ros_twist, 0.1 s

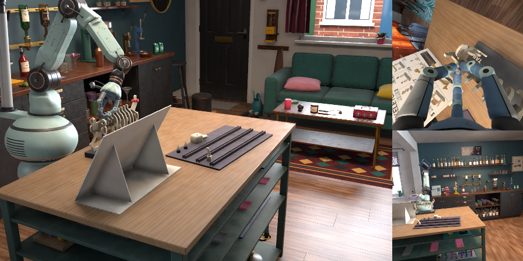R -85 -399 188, -68 -1 -73, 73 -3 -68, 9, tips 0 -10 147, 12 6 147, -13 6 146. Base. Camera -1413 -1530 683, 85 43 -32, 45 -89 0

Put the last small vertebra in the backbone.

twist: {linear: {x: 0.000, y: 0.000, z: 0.000}, angular: {x: 0.00, y: 0.00, z: 0.00}}
gripper: {position: 0.000}
thumb: {thumb_x: 0.000, thumb_y: 0.000, thumb_z: 0.000}
index: {index_x: 0.000, index_y: 0.000, index_z: 0.000}
middle: {middle_x: 0.000, middle_y: 0.000, middle_z: 0.000}
cmd_vel: {linear: {x: 0.000, y: 0.000}, angular: {z: 0.00}}
